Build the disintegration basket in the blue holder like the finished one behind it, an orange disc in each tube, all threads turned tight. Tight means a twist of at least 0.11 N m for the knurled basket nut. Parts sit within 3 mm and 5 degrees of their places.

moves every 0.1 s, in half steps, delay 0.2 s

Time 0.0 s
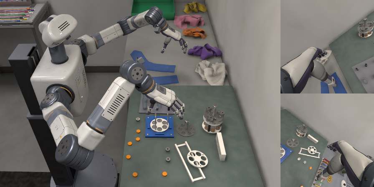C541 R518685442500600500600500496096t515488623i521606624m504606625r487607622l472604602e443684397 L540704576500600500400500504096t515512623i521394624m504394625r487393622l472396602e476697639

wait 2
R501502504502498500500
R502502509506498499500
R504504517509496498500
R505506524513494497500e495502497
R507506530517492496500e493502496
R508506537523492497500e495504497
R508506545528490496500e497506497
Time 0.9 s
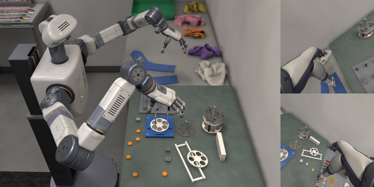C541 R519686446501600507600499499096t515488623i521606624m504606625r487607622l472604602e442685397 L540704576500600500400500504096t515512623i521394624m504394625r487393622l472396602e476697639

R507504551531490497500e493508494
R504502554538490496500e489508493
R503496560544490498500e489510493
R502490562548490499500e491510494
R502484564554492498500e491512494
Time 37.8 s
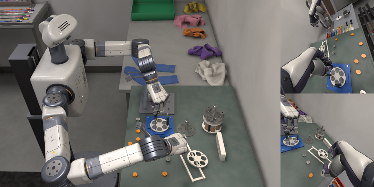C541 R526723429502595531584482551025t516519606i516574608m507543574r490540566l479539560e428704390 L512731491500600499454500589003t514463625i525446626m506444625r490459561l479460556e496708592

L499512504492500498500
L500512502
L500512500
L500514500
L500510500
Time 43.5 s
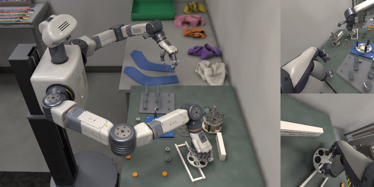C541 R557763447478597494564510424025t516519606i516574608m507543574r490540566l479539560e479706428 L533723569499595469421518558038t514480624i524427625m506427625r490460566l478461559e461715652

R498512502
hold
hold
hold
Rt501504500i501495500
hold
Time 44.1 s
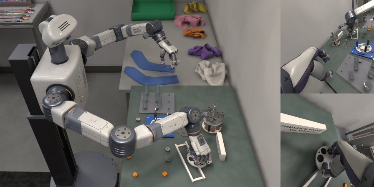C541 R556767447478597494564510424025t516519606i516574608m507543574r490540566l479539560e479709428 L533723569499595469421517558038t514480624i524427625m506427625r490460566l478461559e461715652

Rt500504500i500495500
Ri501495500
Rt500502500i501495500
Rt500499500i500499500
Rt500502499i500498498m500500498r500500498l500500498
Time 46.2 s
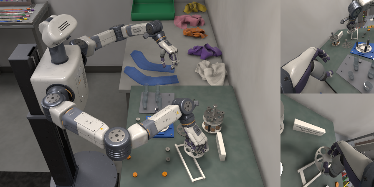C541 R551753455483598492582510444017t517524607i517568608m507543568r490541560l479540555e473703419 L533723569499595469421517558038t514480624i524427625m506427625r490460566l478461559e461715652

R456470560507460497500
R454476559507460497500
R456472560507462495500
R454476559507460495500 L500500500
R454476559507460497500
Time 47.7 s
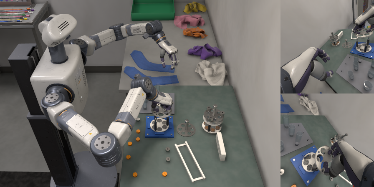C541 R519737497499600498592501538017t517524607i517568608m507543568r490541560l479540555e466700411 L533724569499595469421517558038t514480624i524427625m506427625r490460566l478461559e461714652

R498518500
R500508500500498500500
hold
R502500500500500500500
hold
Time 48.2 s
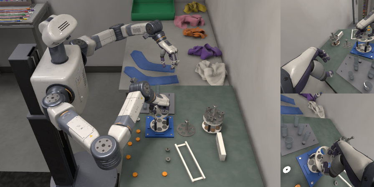C541 R517741500500600500589500546017t517524607i517568608m507543568r490541560l479540555e465703411 L533723569499595469421517558038t514480624i524427625m506427625r490460566l478461559e461714652

hold
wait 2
R500500500498496498500
R502502498497494497500
R502504498495494497500
R502508498
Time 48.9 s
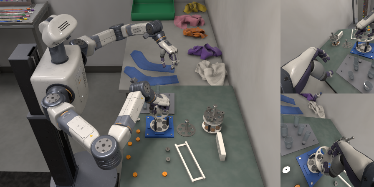C541 R517741500500600500588500547017t517524607i517568608m507543568r490541560l479540555e465703411 L533723569499595469421517558038t514480624i524427625m506427625r490460566l478461559e461714652

R502510500498498498500
R500510500
R500510500
R500510500
R500512500
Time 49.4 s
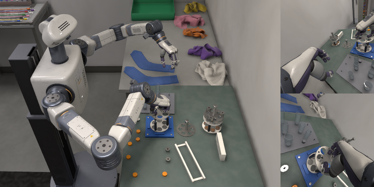C541 R518743499502600497587499550017t517524607i517568608m507543568r490541560l479540555e465703411 L533723569499595469421517558038t514480624i524427625m506427625r490460566l478461559e461714652

R500510500
hold
hold
hold
R500514500
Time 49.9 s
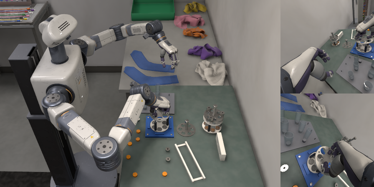C541 R518746499502600497587499549017t517524607i517568608m507543568r490541560l479540555e465705411 L533723569499595469421517558038t514480624i524427625m506427625r490460566l478461559e461714652

R500528500
R500534500
R500528500
R500516500
Rt499502499
Ri501496499m500501499
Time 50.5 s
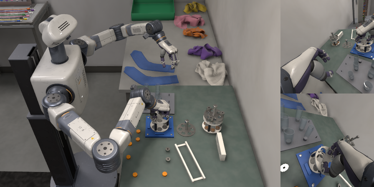C541 R518751499502600497587499549017t517524607i517568608m507543568r490541560l479540555e465707411 L533723569499595469421517558038t514480624i524427625m506427625r490460566l478461559e461714652

Rl500501499
Rr500501499
R500500500m500500499
hold
Lt500503501i499495501m500504498
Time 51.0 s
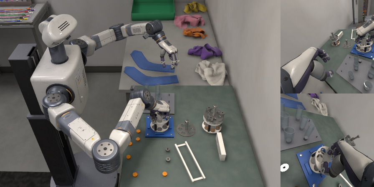C541 R518752499502600497587499549017t517524607i517568608m507544567r490541560l478541554e465708411 L533723569499595469421517558038t514480624i524427625m506427625r490460566l478461559e461714652

Lt500513502i497485502m499517487
Lt501522501i495478501m499528467
Lt501526498i495475498m500523459
Lt500520497i494482496m501511466
Lm501503485
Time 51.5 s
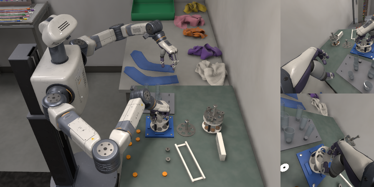C541 R518752499502600497587499549017t517524607i517568608m506544566r490542559l478541554e465708411 L533723569499595469421517558052t515497626i520408627m505451601r490460566l478461559e461714652

Lt500505499m501501494
Lm500500496
Li500497499m500499497
Ri500497499 Lt500494502i500506501
Rt500501500i500499500 L495498497502500500500t500488502i500512501
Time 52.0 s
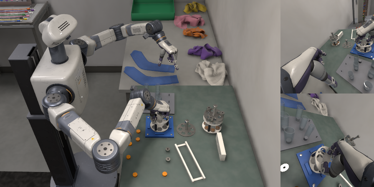C541 R518752499502600497587499549017t517524607i517568608m506544566r490542559l478541554e465708411 L533723569499595469421517558070t515512623i515397625m506457575r490460566l478461559e461714652

R500498500t500499500i500501500 L491496494504498501500t500487501i500511500
R500496500t500496501i500503500 L486498491506498499500t500489500i500506499
R500494500t500495501i500505500 L484502488506498499500t500491499i500507499
R500494500t500497500i500505500 L484506488506500499500t500489500i500511500
R500490500 L486506489506498501500t500488500i500511500
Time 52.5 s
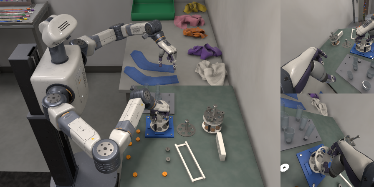C541 R518751499502600497587499549019t517523607i517569608m506544566r490542559l478541554e465708411 L531723568499596472420516558051t515498625i515410626m506456575r490460566l478461559e461714652

R501474496502500500500m500500502r500499501l500499501 L486506489506498499500t500489500i500511500
R502452490504500501500m500500505r500498503l500498503e492472490 L486506489506498499500t500491500i500505500
R504436466508500500500i499500499m500500506r500499505 L484508490506500499500t500498500i500505500
R507430442510498500500t499501499m500500505l501499503 L484508490506498501500t500498500
R509436418512498501500m500500503r500501503 L484506488506498501500
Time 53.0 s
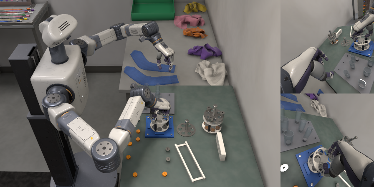C541 R518746499502600499587499550024t517520607i517574608m507544568r490541560l478540555e464705410 L528724566500597477419513557027t515483624i515425626m506456575r490460566l478461559e462713652

R512446404514498501500m500500502r500500502l501500502 L486506489506498499500t500496499i500505499m500500498r500499498l501499499
R512460396514498501500 L486508489506498499500t500498500i500502500m500500499r500499500l501500500
R514468394515498499500i500499500l500500501 L486510491506498499500i500499500m500500501r500500501
R514474392513498499500l500500501e428500465 L488512491506498501500m500500501
R515478391512498501500e435500471 L488512491506500501500
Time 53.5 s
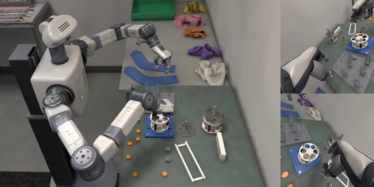C541 R520732480502600509586494550023t516521606i516574607m506544574r490540565l479539559e449702398 L524726563500598482418510557022t515479624i515429625m506456573r490459565l479461559e463713651

R513480390512498501500r500500501e442500476 L488512491506498499500
R513482390514498501500e451506483 L488514491506498499500
R514480392515498499500e462504487 L490514491506498499500
R514482392513498499500e472502489 L492516492508500502500
R513484400510498500500e481500494 L491516494508500502500
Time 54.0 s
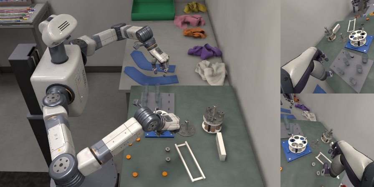C541 R523726453502598521585488551022t516521606i517573607m506544574r490540566l479539560e433703391 L521729561500599487417508556023t515480625i515427625m506456574r490460566l479461559e464713650

R509488414510498500500e490500498 L493516494506498499500
R508496438508498500500 L493518494506498499500
R505504462 L495518497506498499500
R504506484 L495518497506498501500
L497518497506498499500
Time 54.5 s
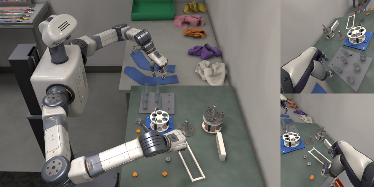C541 R526722431502595530584482551022t516521606i517573607m506544574r491540566l479539560e429703390 L519733560500600493417504555023t515480625i515427625m506456574r490460566l479461559e466713649

L497520497506498499500
L498518498506498499500
L498518498506498501500
L500518498
L500520500502500500500
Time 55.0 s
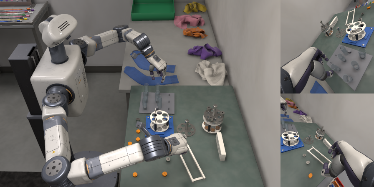C541 R527723429502595531584482551022t516521606i517573607m506544574r491540566l479539560e429703390 L518738559500600498416501554023t515480625i515427625m506456574r490460566l479461559e467714647

L500518500
L500512500
hold
hold
hold
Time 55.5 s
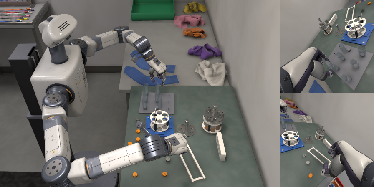C541 R527723429502595530584482551022t516521606i517573607m506544574r491540566l479539560e429703390 L518742559500600500416500554023t515480625i515427625m506456574r490460566l479461559e467716647

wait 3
L500512500
L500524500
L500530500
L500522500
hold
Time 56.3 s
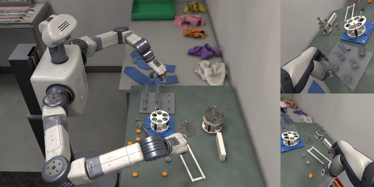C541 R527723429502595530584482551022t516521606i517573607m506544574r491540566l479539560e429703390 L518745559500600500416500554023t515480625i515427625m506456574r490460566l479461559e467717647

L500504502
hold
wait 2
Lt500494500i500505500
hold
Li500505500
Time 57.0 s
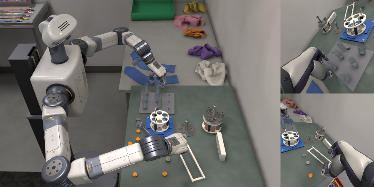C541 R527723429502595530584482551022t516521606i517573607m506544574r491540566l479539560e429703390 L518747559500600500416500554023t515480625i515427625m506456574r490460566l479461559e466718647

Lt500495500i500505500
Lt500496500i500505500
Lt500495500i500505500
Lt500499499i500502499
Lt500494498i500506498m500500499r500500499l500500499
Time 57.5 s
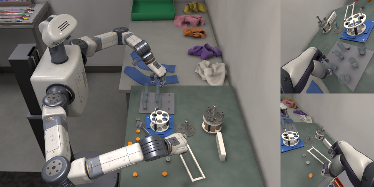C541 R527723429502595530584482551022t516521606i517573607m506544574r491540566l479539560e429703390 L518747559500600500416500554012t515472625i515434626m506456574r490460566l479461559e466718647

Lt501489497i501511497m500500497r500500497l500500498
Lt501487497i502512497l501500497
Lm500500497r500500497
Lt501487497i502512497m500500497r500500497l501500497
Li501512496m500500497r500500497
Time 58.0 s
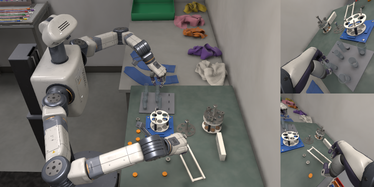C541 R527723429502595530584482551022t516521606i517573607m506544574r491540566l479539560e429703390 L518747559500600500416500554010t515471624i515436625m506456572r490460564l479461557e466718647

Lm500500497r500500497l500500498
Lm500500497r500500497l500500498
L500496500
L500482500t502487496i502512497m500500497r500499498l500499498
L500462498
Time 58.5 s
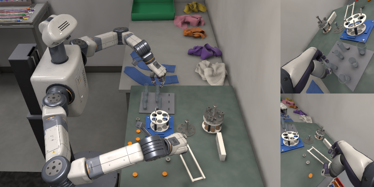C541 R527723429502595530584482551022t516521606i517573607m506544574r491540566l479539560e429703390 L518747559500600500416500554010t515470624i515436625m507456567r490460560l479461554e466718647

L500448498
L498440498t501488497i502513496m500499498r499499499l500499499
L498426491
L497410477
L495416450r500499499l500499499e550454454
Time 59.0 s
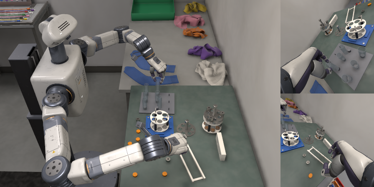C541 R527723429502595530584482551022t516521606i517573607m506544574r491540566l479539560e429703390 L518738559500600500416500554009t515470624i515435625m507456564r490459558l479460552e468715646

L491434422
L489458397
L486478384
L485488380
L485490380
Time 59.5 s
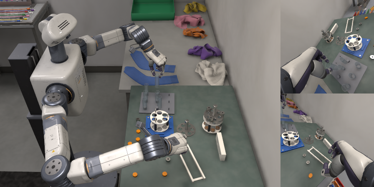C541 R527723429502595530584482551022t516521606i517573607m506544574r491540566l479539560e429703390 L516721545500600500416500554010t515470624i515436625m507455563r490458556l478458551e480705634

L485496380e543474391
L485504380
L487524394
L491540416
L495548452
